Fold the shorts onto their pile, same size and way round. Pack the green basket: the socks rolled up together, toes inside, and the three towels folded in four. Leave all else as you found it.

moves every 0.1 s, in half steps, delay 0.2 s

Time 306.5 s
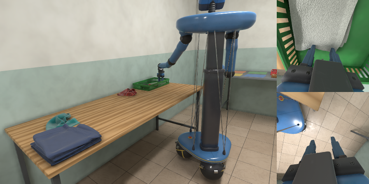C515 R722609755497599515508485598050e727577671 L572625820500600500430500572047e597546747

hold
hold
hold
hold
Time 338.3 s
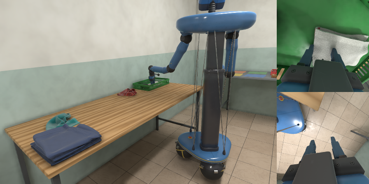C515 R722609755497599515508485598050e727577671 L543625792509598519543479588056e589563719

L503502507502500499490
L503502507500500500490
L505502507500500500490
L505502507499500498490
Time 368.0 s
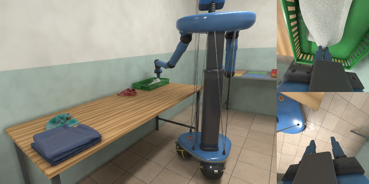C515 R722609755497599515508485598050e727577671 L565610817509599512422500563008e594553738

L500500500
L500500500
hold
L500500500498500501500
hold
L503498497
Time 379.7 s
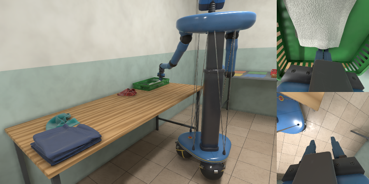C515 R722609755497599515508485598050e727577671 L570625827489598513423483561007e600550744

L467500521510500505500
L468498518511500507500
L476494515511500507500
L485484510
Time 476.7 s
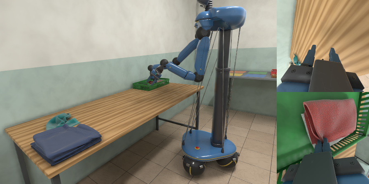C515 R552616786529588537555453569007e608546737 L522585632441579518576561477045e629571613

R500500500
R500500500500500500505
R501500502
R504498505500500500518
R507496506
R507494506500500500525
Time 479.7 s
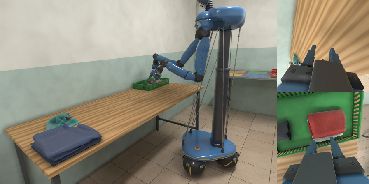C515 R552588790500598522562483577045e619553741 L522584634442579518577561479045e628571613

R482484504495500504500 L518484577505482490500
R482482504496500506500 L519486587506482487500
R481482505496500506500 L519486591508482486500
R481484505493498505497 L521486590508480486497
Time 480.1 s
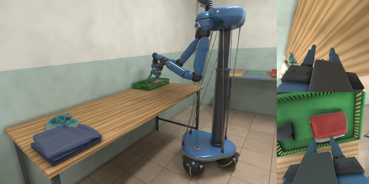C515 R549585791498598519562487577042e617551743 L525582649445583514582556490042e623570617

R481484505493498505500 L521488590508480486500
R481484505496500506500 L521490590508482486500
R481484505496500506500 L521488590508482488500
R481488505493500505500 L521490590507482489500
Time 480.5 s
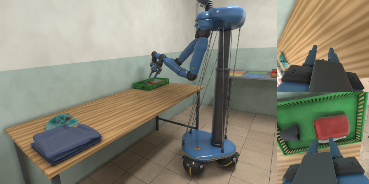C515 R545582792494599514562493578039e614548746 L530579669452587511588548506039e615568626

R481488505493500505500 L521492590506482487500
R481488505496500506497 L521492590508480486497
R481488505496500506500 L522492592508480488500
R480490503494498507500 L522492592508482488500
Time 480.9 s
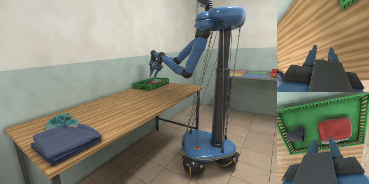C515 R540579793490599510562498578039e611544748 L534577689459591509590539521039e608563638

R481490505494498507500 L521494590508482486500
R481490505495500504500 L519494591508480486500
R481492505495500504500 L522494592508480488500
R480492503494500507500 L522494592508482488500
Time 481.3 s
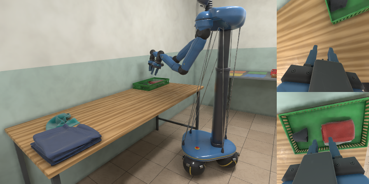C515 R536577794486599506561504579036e610542750 L538576707465593508589530535036e605558648

R481492505494500507500 L522494592508482486500
R481492505496500506500 L521496590508480486500
R482494504495498504500 L519496578507482489500
R486496503497498503500 L515498563505486492500
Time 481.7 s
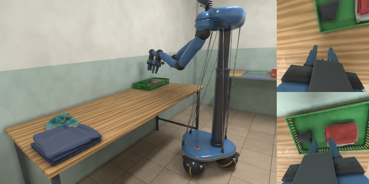C515 R531575795482598502561510578036e607537753 L543575731474596509584518551036e600545665

R490496502499500503500 L510498543506492493500
R496498500 L507498525505496496500
R497498499498500501500 L502498512
L501498504
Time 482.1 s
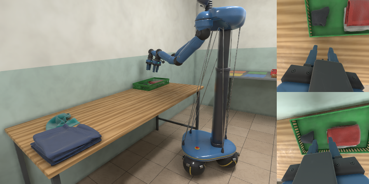C515 R528575796480598500561513579036e606535754 L546575743479597510580511559036e599539671

hold
hold
L499500498500498500500
B501503500
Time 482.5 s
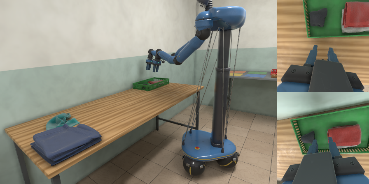C515 R528575796479598499561514578036e606535755 L546575744480597511579510560036e599538672

B504510500
B507518500
B510525500
B512532500
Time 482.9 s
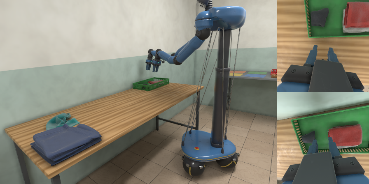C515 R526575794479598498561514578036e603535751 L544575742479597510579510561036e596538669

B514538500
R499498496 B516543500
B518548500
B520553500
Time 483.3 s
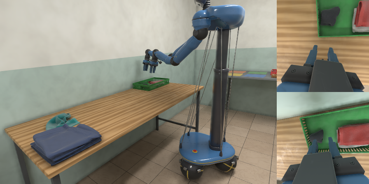C515 R515575779479598499560514578036e592535737 L533575727480597511579510561036e585538655

B522556500
B523560500
B524563500
B524564500
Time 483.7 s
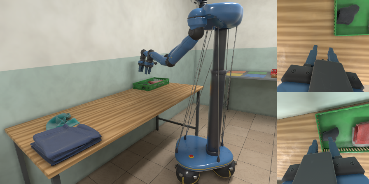C515 R501575761479598499561514578036e581535722 L519575709479597511579510561036e574538640

B525565500
B525565500
B525565500
B524563500
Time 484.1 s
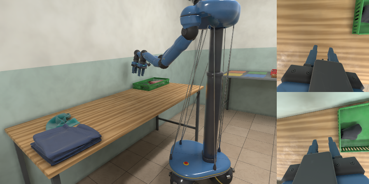C515 R479575733479598499561514578036e557535692 L498575681480597511579510561036e550538609

B523561500
B522558500
B521554500
B519550500
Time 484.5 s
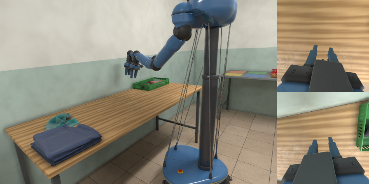C515 R461575710480598499561514578036e539535669 L479575658480597511579510561036e532538586

B517545500
B515540500
B513533500
B510527500
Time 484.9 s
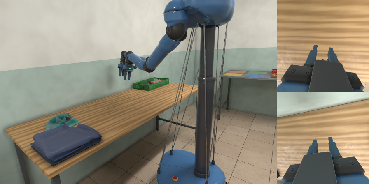C515 R448575693480598499561513578036e526535651 L466575641480597511579510561036e519538569

B508520500
B505513500
B502506500
B502503502
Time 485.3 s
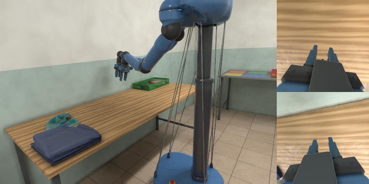C515 R441575684480598499561513578036e519535643 L460575633480597511579510561036e512538561

B505506506
B509512512
B514518517
B518523523
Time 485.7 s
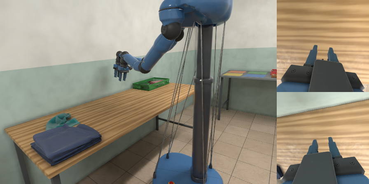C515 R438575681479598498559514579036e515535640 L457575630479597510578511562036e510538557

B521528527
B523531531
B526533533
B527535536
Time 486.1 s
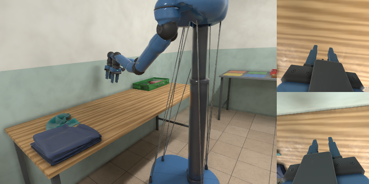C515 R417575662480598497553514583036e501535630 L440575612479597509573510567036e501538547

B528538538
B529539539
B529538539
B528537538
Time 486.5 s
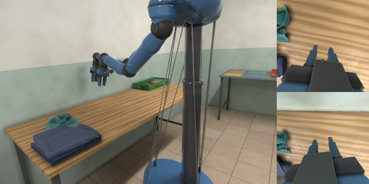C515 R386575626480598494542514590036e471535602 L415575580478597506564510576036e481538520

L503498501 B527536536
B526534533
B523530530
B520526526
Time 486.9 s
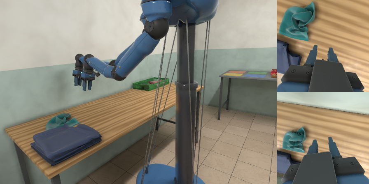C515 R362575591481598492532514594036e449535577 L396575548477597504555510583036e469538496

B516521522
B513516517
B509511512
B505506507
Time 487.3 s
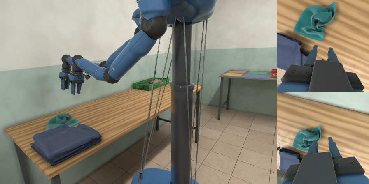C515 R349575568482598491525513596036e437535560 L386575527477597502549509587036e463538481

hold
hold
hold
hold
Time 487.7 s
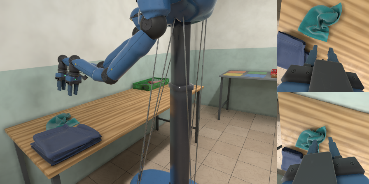C515 R347575564482598491524513596036e435535557 L385575524477597502548510587036e462538479

hold
hold
R499502498 L499502498
R501512502e500512500 L501512502e500512500
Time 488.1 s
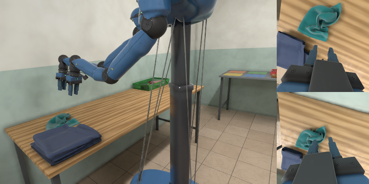C515 R347575564482598491524514596036e435535557 L385575524477597502548510587036e462538479

R503524501e500528500 L503526501e500528500
R503538501e500538500 L503538501e500538500
R500546500e502540499 L500546500e502540499
R499548498e500540500 L499546498e502540499
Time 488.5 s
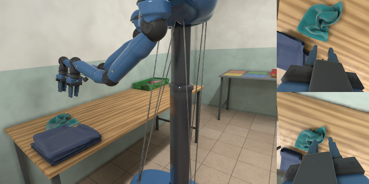C515 R348580565482598491524514596036e435540557 L385580524477597502548510587036e462543479

R499540498e500540500 L499540498e500540500
R500536500e500540500 L500536500e498540501
R501540502e500540500 L501540502e500540500
R501538502e500540500 L501538502e500540500
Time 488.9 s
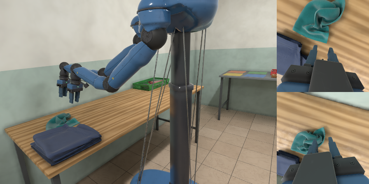C515 R347589564482598491524514596036e436547557 L385589524477597502548510587036e462550478

R500538500e500540500 L500538500e500540500
R499538498e500540500 L500538500e500540500
R501538497e500540500 L500540500e500540500
R502540499e500540500 L502540499e500540500
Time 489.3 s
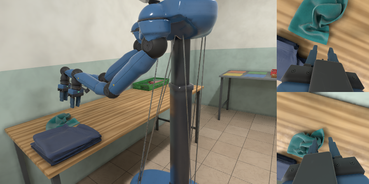C515 R347599565482598491524514596036e435558557 L385599524477597502548510587036e462561479

R501538502e500540500 L502536499e500540500
R501534502e498540501 L500534500e498540501
R500526500e498538501 L500526500e496538501
R499514498e498522501 L500514500e498522501
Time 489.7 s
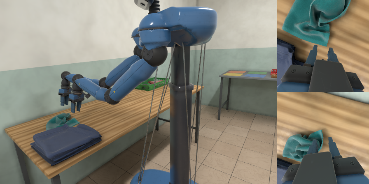C515 R348608565482598491524514596036e435567557 L385608524477597502548510587036e462570479

hold
R502498499
hold
hold
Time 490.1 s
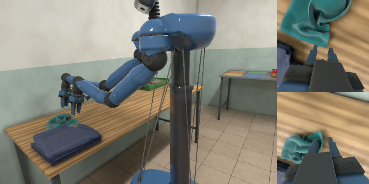C515 R347609564482598491524514596036e435570557 L385609524477597502548510587036e462573479

hold
R497504499 L500506500
R496508495502498499500 L501512502
R493512492502496499500 L501518504499502498500
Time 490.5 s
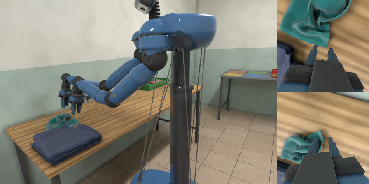C515 R347610564482598491524514596036e435570557 L385610524477597502548510587036e462573479

R490514491502496499500 L501522504499502496497
R490520491503496497500 L501526504497502499500
R490524491503494497500 L502530506497502499500
R493526492 L501532504499502498500
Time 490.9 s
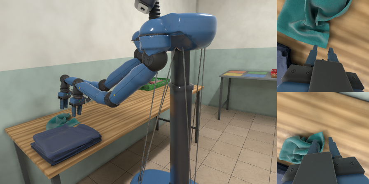C515 R345613562483598492522512597036e433568556 L385615525479598501549510586036e462572479

R493526494502496499500 L501528504499502498500
R496526495 L501528502
R499526496 L501526502
R500530500 L500526500
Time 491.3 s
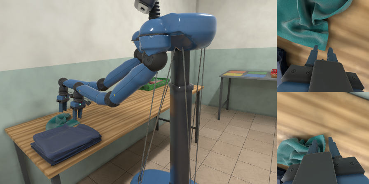C515 R344619561485599493519510598036e432566555 L385622526480598500551510586033e462572480

R503530501 L498524501
R503526501 L500520500
R500522500 L501514502
R500514500 L500510500
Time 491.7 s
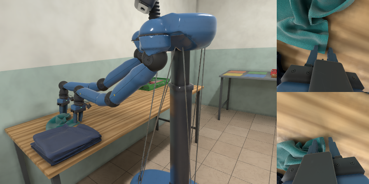C515 R344625561485599493519510598036e432566555 L385627526480598500551510586033e462572479

R500508500 L500508500
hold
hold
R497502499500500500495 L499508498500500500494
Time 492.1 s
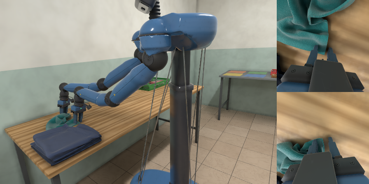C515 R344628561485599493519510598036e432566555 L385627526480598500551510586032e462572480

R499502496500500500489 L499508496500500500488
R498502494 L498508494
R499502496500500500482 L495508493498500501483
R497502497 L495508491
R499502496500500500492 L495508491498500501491
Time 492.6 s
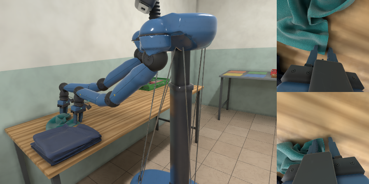C515 R344628561485599493519510598029e432566555 L385628526480598501551509586033e462572479

R498502494 L495508493
R499504496500500500497 L497508493500500500497
R499504496 L497508493
R499506496 L497508493
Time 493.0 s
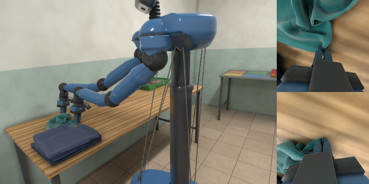C515 R344628559484599493519510598006e432566554 L384628525479598500551511586006e461572479

R499506496 L495508493
R499506496 L495508493
R499506496
hold
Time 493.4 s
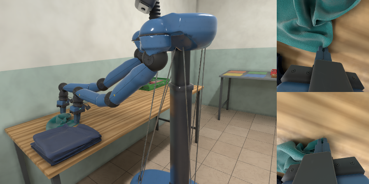C515 R343627559484598493519510598004e432566554 L384628524479598500551510586006e461572478

hold
hold
R502502499 L499506496
R502494499e502492499 L499498496e499490498
R499482498e500476500 L499484496e500476500
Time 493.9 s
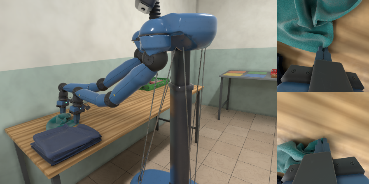C515 R343627558484598493518510598004e432566554 L383628524479598500551510586006e461572478

R499466498e498462501 L499468498e500464500
R500454500e500458500 L502456499e500458500
R503444501e500458500 L503446501e500456500
R503444501e500458500 L503446501e500456500
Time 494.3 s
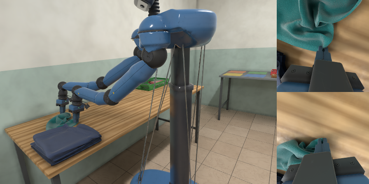C515 R343622558485599493519510598004e432559554 L383623523480598500551510586006e461565478

R500454500e500456500 L500452500e498456501
R498460501e498456501 L500460500e498458501
R500460500e500460500 L500460500e498458501
R502458499e500460500 L502458499e500458500
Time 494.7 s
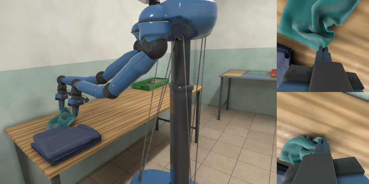C515 R343611558484599493519510598004e432549554 L383611523480598500551510586006e461556478

R502458499e500458500 L502458499e500458500
R500458500e500458500 L502460499e500458500
R500458500e500458500 L500456500e498458501
R500460500e500460500 L500458500e498458501
